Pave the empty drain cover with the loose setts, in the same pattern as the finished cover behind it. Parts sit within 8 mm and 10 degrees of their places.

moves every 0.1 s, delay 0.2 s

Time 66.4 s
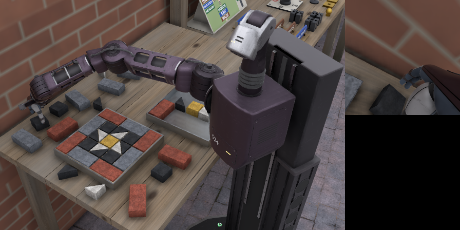C540 R379734529500600500438500579062t513501605i520576605m505576605r492534555l482533550e458669526

Rt500504500i500495500m500495500
Rt500504500i500495500m500495500
Rt500504500i500501500m500500499
Rt500499500i500499500m500499500
Rt500505500i500497500m500497500
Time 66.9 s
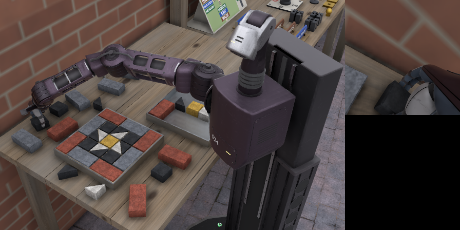C540 R379738529500600500438500579049t513507605i520568605m505569606r492534555l482533550e458672525

Rt500511499i499493500m500493499r500500498l500500498
Rt501516498i499492499m500492498
Rr500500497
Rt501516498i500491499m500491498l501500498
Rr500500498
Rr500500498l501501498
Rr500500498l500500498
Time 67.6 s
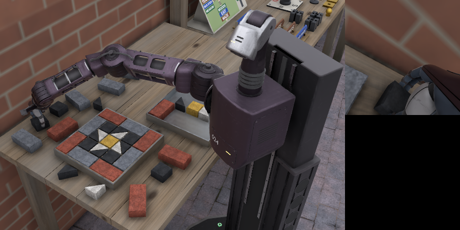C540 R379738529500600500438500579045t513509605i520567605m506567605r492534552l482533547e458672525

Re501508502
Ri499492499r500500498l500500498e503514505
hold
Re504512504
Rr500501499l500501499e503514503
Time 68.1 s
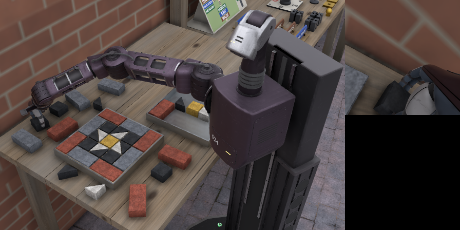C540 R379738529500600500438500579045t513509605i520567605m506567605r492534549l482533544e458674526

Re504515503
Re502514501
Re503513501
Rr500501499l500501500e503514500
Re502514499
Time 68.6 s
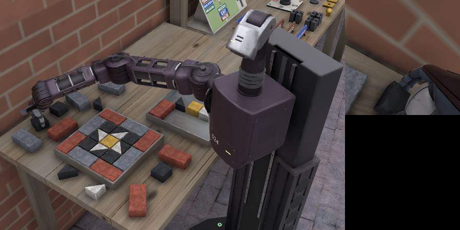C540 R379738529500600500438500579045t513509605i520567605m506567605r492534548l482535543e460681527

R501497499
R501491499
R501482499
R502472500
R507468501500497500500
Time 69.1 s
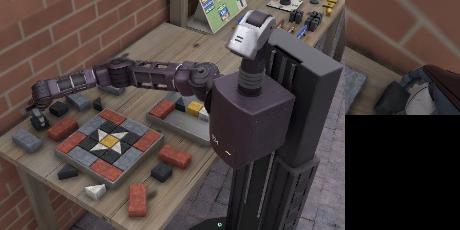C540 R379736529500600500438500579045t513509605i520567605m506567605r492535547l482535543e460685527

R519472502500491500500
R533480504500485500500
R544488505500482500500
R549493505500480500500
R550498504499480500500
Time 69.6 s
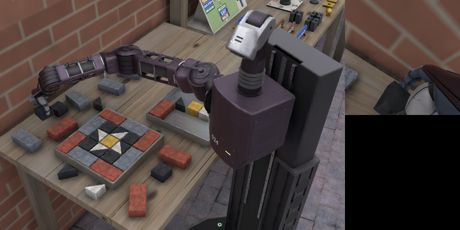C540 R388725530499600500428499569045t513509605i520567605m506567605r492535547l482535543e466680538

R550499505499480499500
R550499505500480499500
R549499505500480499500
R550500505499480499500
R549500505499480499500
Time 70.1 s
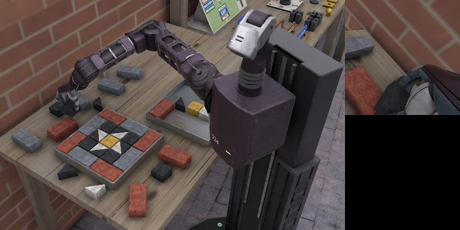C540 R412724532499600501409499541045t513509605i520567605m506567605r492535547l482535543e487668558

R549500505500480499500
R549500504500480499500
R549500505499480499500
R549500505499480499500
R548499505499480500500
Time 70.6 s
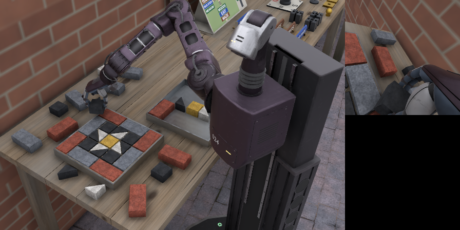C540 R436724534499600500400499508045t513509605i520567605m506567605r492535547l482535543e509653566

R548499504500481500500
R548500504500481499500
R549500505500480499500
R548500505500480499500
R548499504500480500500
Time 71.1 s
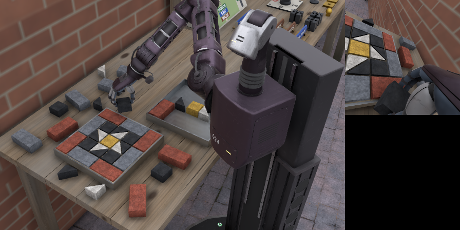C540 R460724537499600500403499474045t513509605i520567605m506567605r492535547l482535543e528638563

R547500504500480499500
R548500505500480499500
R549500505500480499500
R548500505499480499500
R545500505500482499500
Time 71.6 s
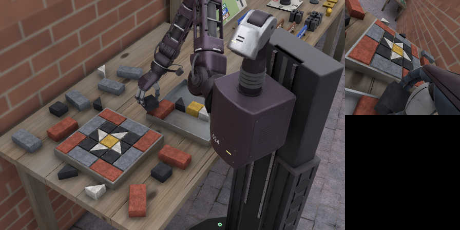C540 R483724539499600500418499443045t513509605i520567605m506567605r492535547l482535543e529621552

R540502504500484499500
R534504503500486499500e492499500
R526506503500488499500e485502502
R516507502500492499500e485504503
R509506500500495499500e490505504
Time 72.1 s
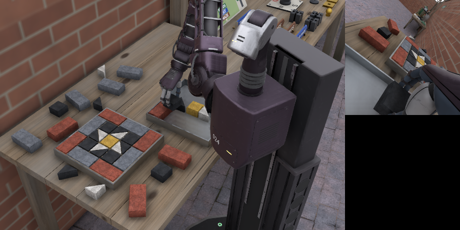C540 R503725541499600499437499422045t513509605i520567605m506567605r492535547l482535543e530618549

hold
hold
Rt502516498m499492499r499501499
hold
hold
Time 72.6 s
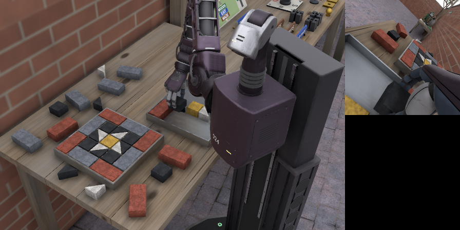C540 R507727541500600499442499419045t513509605i520567605m506567605r492535547l482535543e526619551

hold
R499500499
R498500498
hold
hold
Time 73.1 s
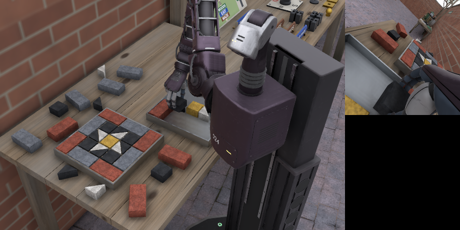C540 R507727542500600499442499419045t514509605i520567605m505567606r491536547l482536543e526619551

hold
R500501499500499501500t500516498
R500504498500498502500
R500509498
R499513498
R499513499
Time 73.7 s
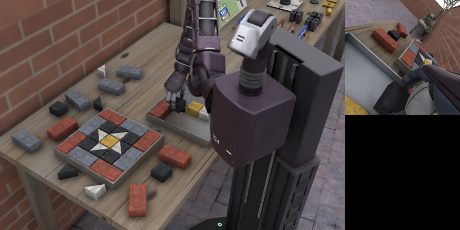C540 R506728541499600499443499418045t514509605i520567605m505567606r491536547l482536543e526620552

R499510499
R500505499501499500500
hold
hold
hold
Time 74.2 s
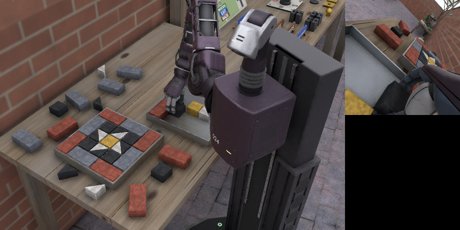C540 R506734541498600499444498417045t513509605i520567605m505567606r491536547l482536543e527625556

Rt499516498e494500499
Re485500498
Re477500497
Rt500515498e474500497
R500500499t500507500i500496500m500496499e479501498
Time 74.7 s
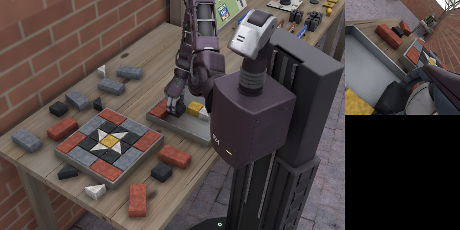C540 R506734541498600500444499417045t512509605i520567605m505567606r491536547l482536543e524625555

R500499499t501500500i500501500m500501500
Rt500498500i500502500m500502500
Rt500496500i500504500m500504500
R499495498t500492500i500510500m500510500r500499502l500499502
R499489498t500494500r500499503
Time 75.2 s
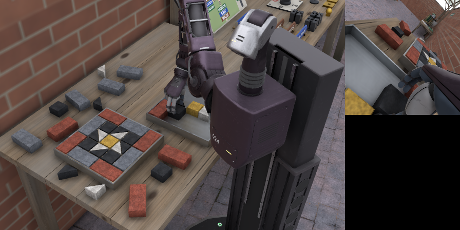C540 R506734541498600500444499417048t513507605i520568605m505568606r491536547l482536543e517624554

R493484493501501501500i500505500r500498506l501498504e495486487
R485483485l500499503
R475486476502501502500r500500503
R467491470502500503500r500500502l500500501
R459495466502501504500l501500501
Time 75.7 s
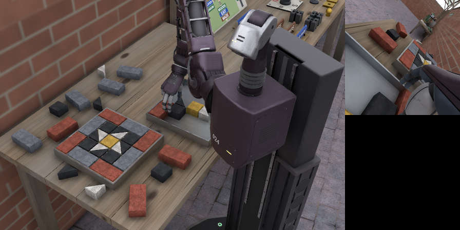C540 R502727538497600501443499418064t512501605i520577606m505578606r491534553l481534547e515619550

R454498466503501505500r500500502l501500501
R451499469503501505500l500500501
R448500473503501505500l500500501
R446500476503501504500
R444500480503501504500
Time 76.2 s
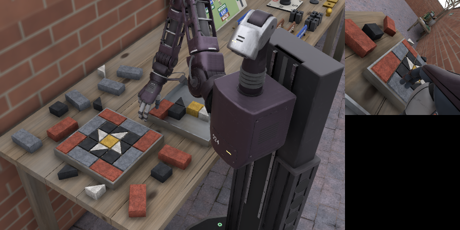C540 R480726523491599506442500418064t512501605i520577606m505578606r491534555l482533549e518620550

R443499482503501505500l501500501
R442499484503501505500e474539514
R441499486503501505500e464530504
R441500487503501505500l500499500e461528499
R441500487503501505500e463532498
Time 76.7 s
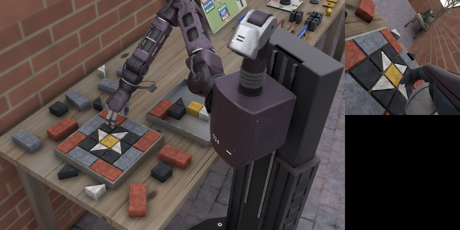C540 R452726515485598511441500419064t512501605i520577606m505578606r491534555l482533550e513639562

R441500489502501504500e464535496
R441500490502501503500
R441500491
R441501491
R441500491
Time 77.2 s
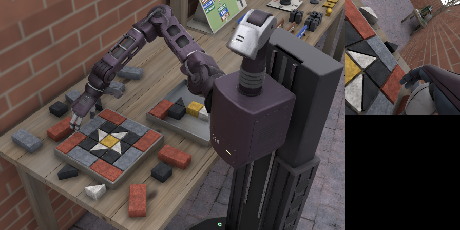C540 R423725510480597515440500420064t512501605i520577606m505578606r491534555l482533550e494655561

R440500491
R440501491
R444503491
R448505491
R456510492
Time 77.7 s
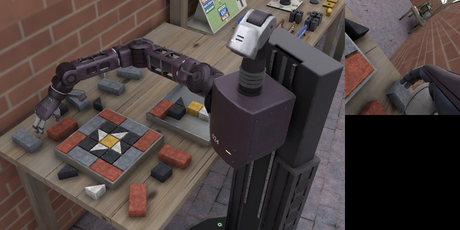C540 R393726506480597515440500420064t512501605i520577606m505578606r491534555l482533550e476680549

R466515493
R479517496
R490515498
R497510500
hold
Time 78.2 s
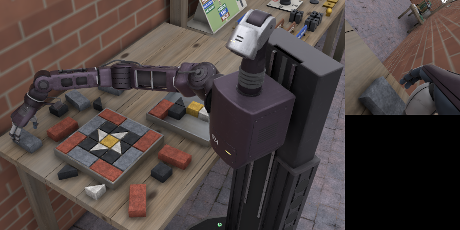C540 R375732503480597515440500420064t512501605i520577606m505578606r491534555l482533550e462689528

R501501500
hold
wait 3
R502498500
hold
hold
